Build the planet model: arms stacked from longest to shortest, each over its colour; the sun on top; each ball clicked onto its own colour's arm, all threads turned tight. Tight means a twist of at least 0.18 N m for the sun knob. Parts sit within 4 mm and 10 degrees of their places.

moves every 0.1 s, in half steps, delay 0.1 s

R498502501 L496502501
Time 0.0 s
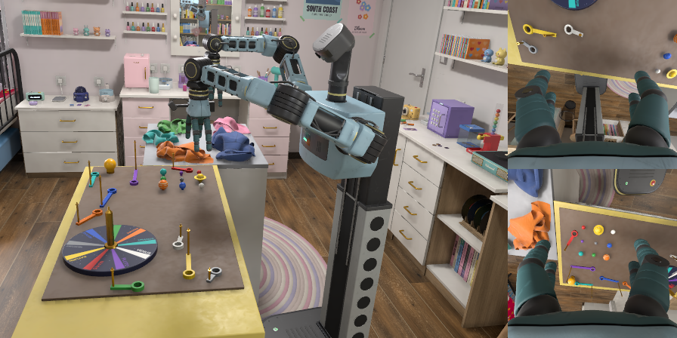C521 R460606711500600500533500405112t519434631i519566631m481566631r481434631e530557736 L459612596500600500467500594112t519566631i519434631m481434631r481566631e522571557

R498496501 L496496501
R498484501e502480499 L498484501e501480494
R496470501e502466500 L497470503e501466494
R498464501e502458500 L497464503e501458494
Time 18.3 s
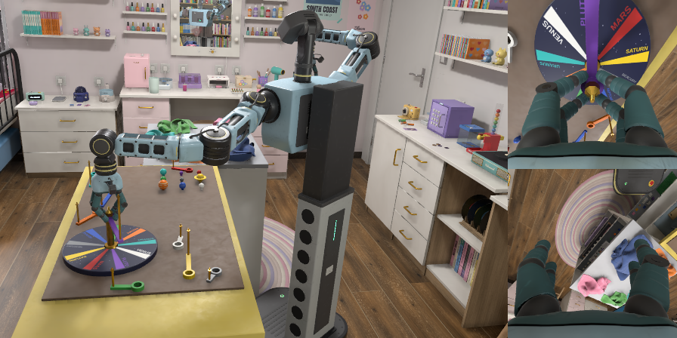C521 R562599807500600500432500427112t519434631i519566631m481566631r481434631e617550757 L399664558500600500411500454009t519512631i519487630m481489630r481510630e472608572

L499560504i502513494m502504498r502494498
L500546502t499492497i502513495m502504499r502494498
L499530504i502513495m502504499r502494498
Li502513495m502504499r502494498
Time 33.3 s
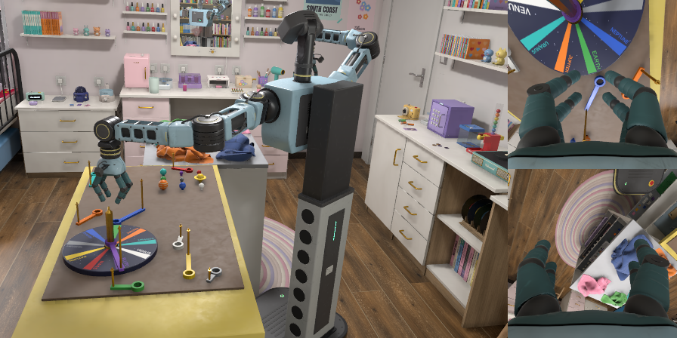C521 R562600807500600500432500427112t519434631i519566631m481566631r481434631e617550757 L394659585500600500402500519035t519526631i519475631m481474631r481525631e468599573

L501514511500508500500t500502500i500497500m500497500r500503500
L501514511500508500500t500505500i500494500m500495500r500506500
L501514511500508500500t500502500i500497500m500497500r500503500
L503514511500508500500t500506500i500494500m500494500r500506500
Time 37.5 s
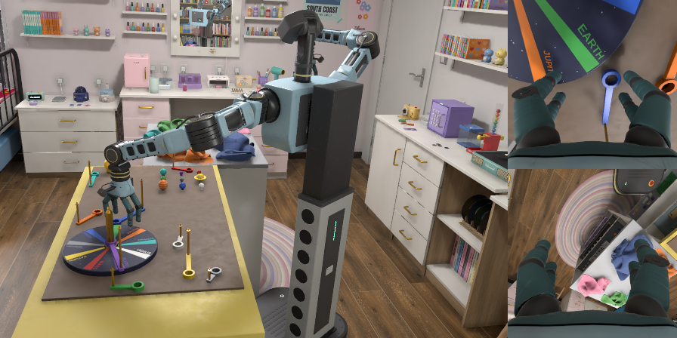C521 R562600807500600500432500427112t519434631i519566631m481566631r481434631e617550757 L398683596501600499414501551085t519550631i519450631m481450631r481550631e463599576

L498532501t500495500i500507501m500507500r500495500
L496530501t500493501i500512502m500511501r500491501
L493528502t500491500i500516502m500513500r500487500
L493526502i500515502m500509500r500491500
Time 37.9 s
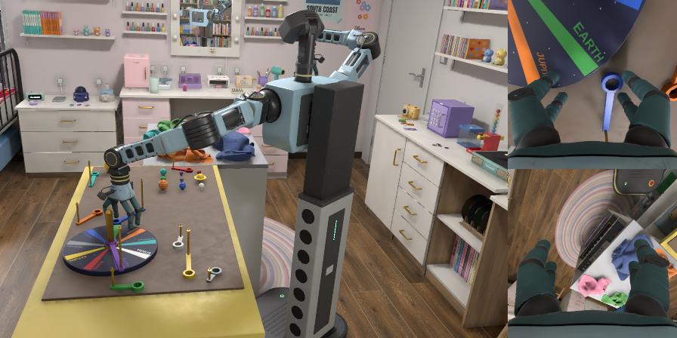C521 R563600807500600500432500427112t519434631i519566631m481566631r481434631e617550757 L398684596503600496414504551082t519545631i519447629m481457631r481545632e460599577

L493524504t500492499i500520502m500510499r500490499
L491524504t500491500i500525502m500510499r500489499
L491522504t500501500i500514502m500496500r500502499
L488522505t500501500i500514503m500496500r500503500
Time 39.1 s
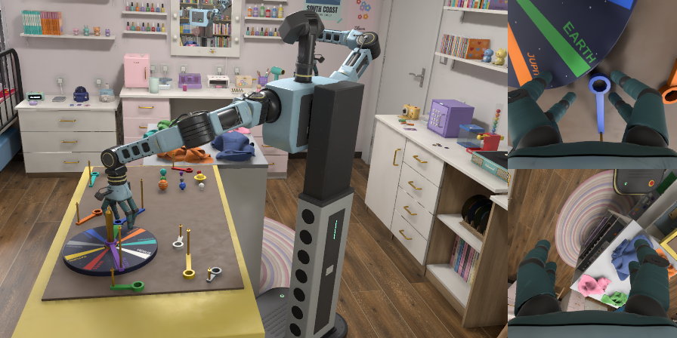C521 R563600807500600500432500427112t519434631i519566631m481566631r481434631e617550757 L395685597503600496414505551078t519531631i519437627m481468631r481532631e457599580

L488516507t500494499i500524505m500509498r500491498
L488516507
L488516507t500493499i500530505m500510498r500490498
L486516507t500497500i500529505m500505500r500495500
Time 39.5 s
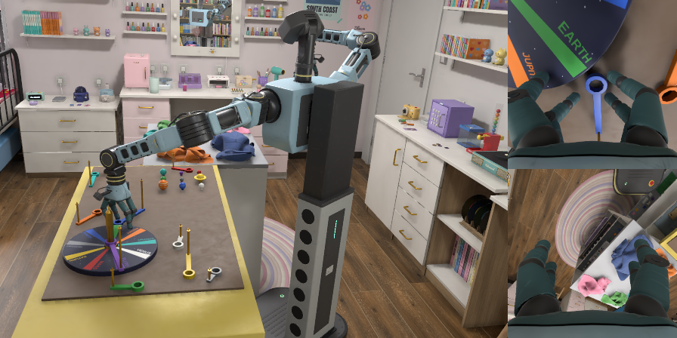C521 R563600807500600500432500427112t519434631i519566631m481566631r481434631e617550757 L394686598503600497414505551075t519525630i519434626m481476630r481524630e456599580

L486516507t500496499i500533504m500506499r500494499
R491502502 L486516507t500498500i500531505m500502500r500498500
L486516507t500496499i500534504m500504499r500495499
L486516507t500498500i500531504m500501500r500499500
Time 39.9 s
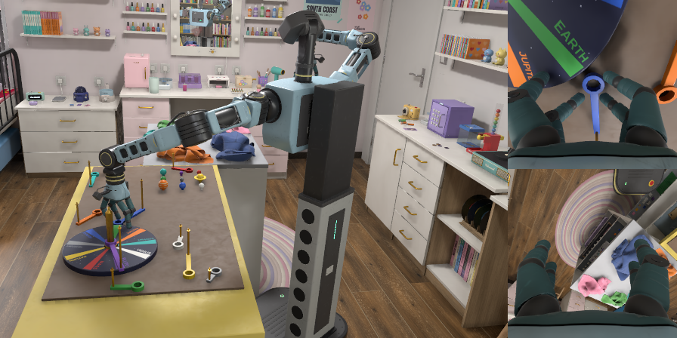C521 R563600807500600500432500427112t519434631i519566631m481566631r481434631e616550758 L393685599503600497414505550070t519521630i519435626m481481629r481519629e455599581

L486516507t500497499i500534504m500504499r500496499
L486516507t500499500i500531504m500501500r500499500
L486516505t500498500i500534504m500503500r500497500
Lt500498500i500535504m500503500r500497500
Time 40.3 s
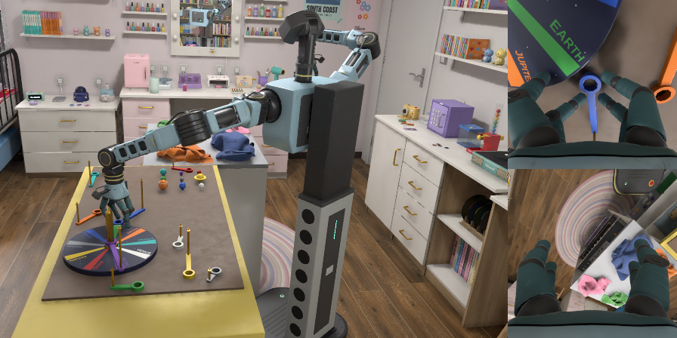C521 R563600807500600500432500427112t519434631i519566631m481566631r481434631e616550758 L392685600503600497414505550066t519519629i519436627m481484629r481516629e454599582

Lt500497499m500504499r500497499
Li500536503r500497499
Lt500498500
hold
Li500535503m500501500r500499500
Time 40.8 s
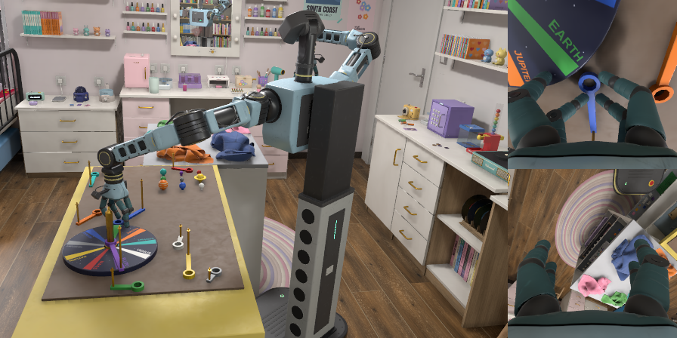C521 R563600807500600500432500427112t519434631i519566631m481566631r481434631e616550758 L392685600503600496414505550060t519515629i519439627m481489628r481511628e454599582

Lt500499500i500535503m500502500r500498500
Lt500499500i500535503
Lt500499500
Lt500499500i500536503m500501500
Lt500499500m500501500r500499500
Lt500499500
Lt500499500i500536502m500501500
Lm500501500r500499500
Lt500499500
Li500536502m500501500
hold
Lt500499500i500536502m500501500r500499500
hold
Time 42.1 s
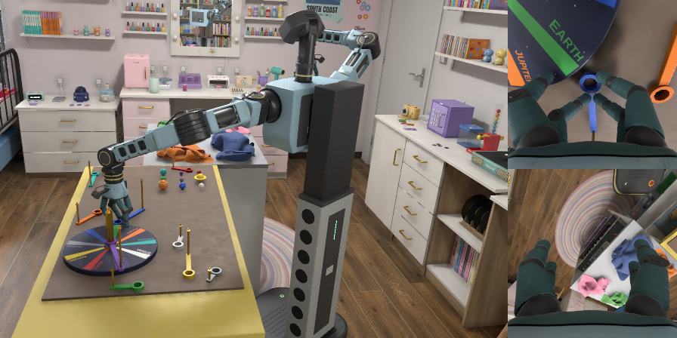C521 R563600807500600500432500427112t519434631i519566631m481566631r481434631e616550758 L392685600504600496414505550055t519512629i519440627m481491628r481509628e454599582

hold
L491496502
L492470500m500501500
L494430490507492506500t500499500i500531501r500499500
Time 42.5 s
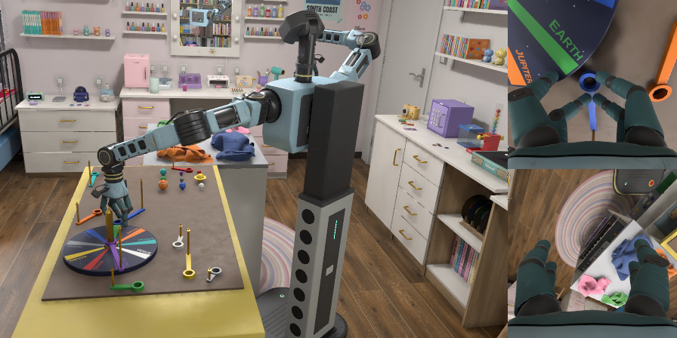C521 R562600807500600500432500427112t519434631i519566631m481566631r481434631e617550757 L391683600503600497414504550032t519511629i519463630m481492628r481508628e455599581

L501394473505476505500t500497499i500516498m500503499r500497499e565508457
L508398461503464505500t500504502i500499501m500494503r500506503e557510463
L507438471501472502500t500500502i500502501m500498503r500502503
Lt500500502i500502501
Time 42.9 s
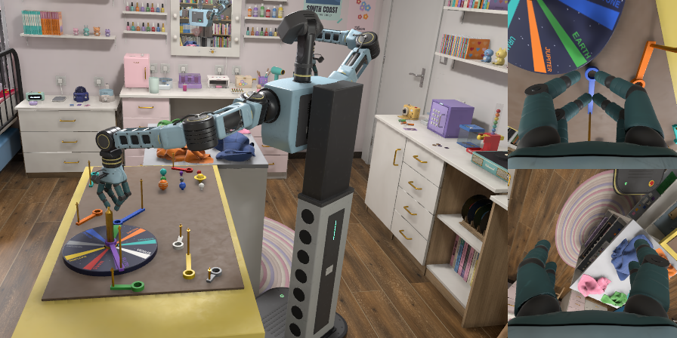C521 R562599807500600500432500427112t519434631i519566631m481566631r481434631e617550757 L392667595500600500407500536022t519512630i519475630m481489630r481510630e463600576

Lt500497501m500501502r500498502
Lt500496501i500504501m500503501r500497501
Lt500496500i500504500m500504500r500496500
L500502500t500495500i500504500m500505500r500495500
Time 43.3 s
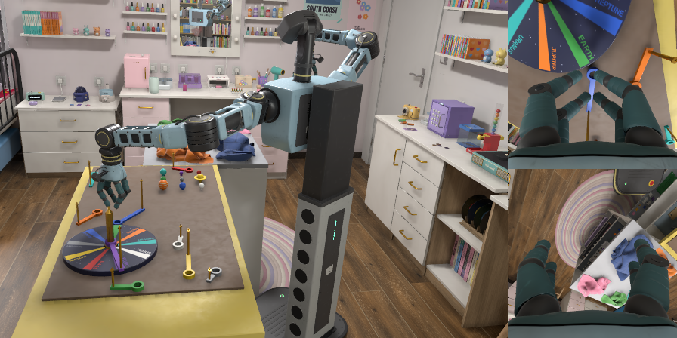C521 R562600807500600500432500427112t519434631i519566631m481566631r481434631e617550757 L392667594500600500406500535013t519508631i519479631m481492631r481508631e463600575

L500502502t500496500i500505500m500504500
hold
Li500504500
Li500505500
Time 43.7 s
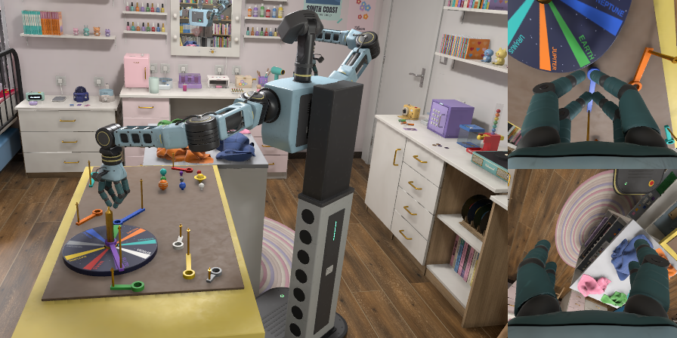C521 R562600807500600500432500427112t519434631i519566631m481566631r481434631e617550757 L392667594500600500406500535004t519504631i519484631m481493632r481507632e463600575

hold
Li500505500
Li500505500
L499504504t500505500i500503500m500498499r500503499
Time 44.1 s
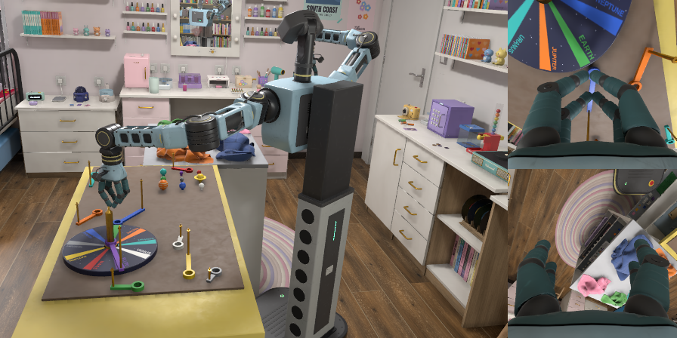C521 R562600807500600500432500427112t519434631i519566631m481566631r481434631e617550757 L392667594500600500406500535000t519504631i519489631m481493632r481507632e463600575

L500510508500502500500
L503516513t500507500i500498500m500495499r500505499
L505522520500504500500
L508526527500506500500t500505500i500495500m500495500r500505500
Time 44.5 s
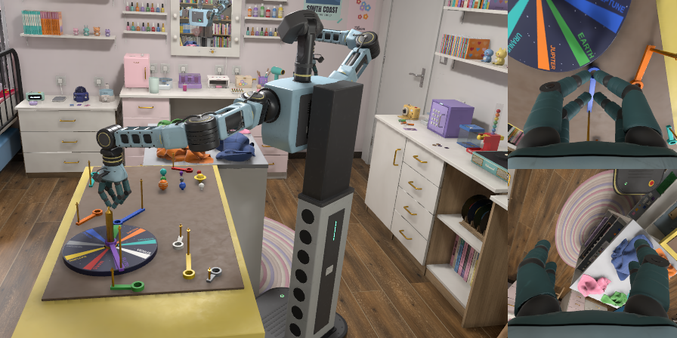C521 R562600807500600500432500427112t519434631i519566631m481566631r481434631e617550757 L393668596500600500407500536006t519511631i519489631m481489631r481511631e463600575

L509528529500506500500
L509530529500506500500t500505500i500495500m500495500r500505500
L509530529500506500500
L509530529500506500500t500505500i500495500m500495500r500505500
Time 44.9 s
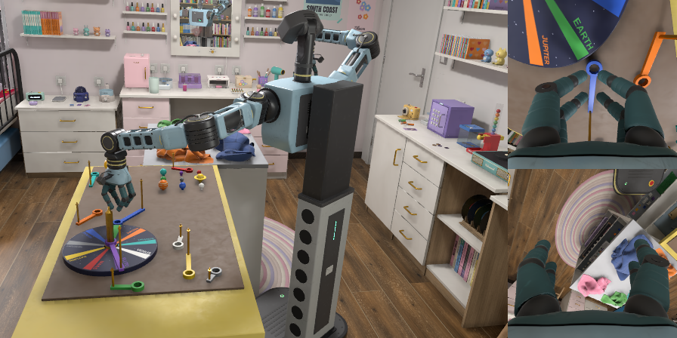C521 R562600807500600500432500427112t519434631i519566631m481566631r481434631e617550757 L395673601500600500408500540016t519516631i519484631m481484631r481516631e462599576

L509530529500506500500m500496500
L511530530500506500500t500504500i500495500m500495500r500505500
L509530529500506500500
L508532527500506500500t500503500i500497500m500497500r500503500
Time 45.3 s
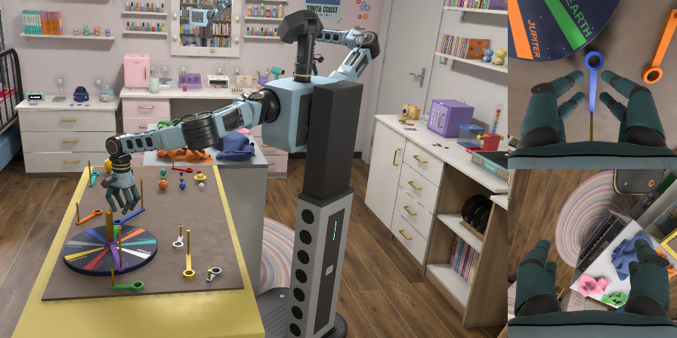C521 R562600807500600500432500427112t519434631i519566631m481566631r481434631e617550757 L397678606500600499410500543025t519521631i519479631m481479631r481521631e461599577

L505538520m500498500r500502500
L503544513
L500542506500502500500
L500534502
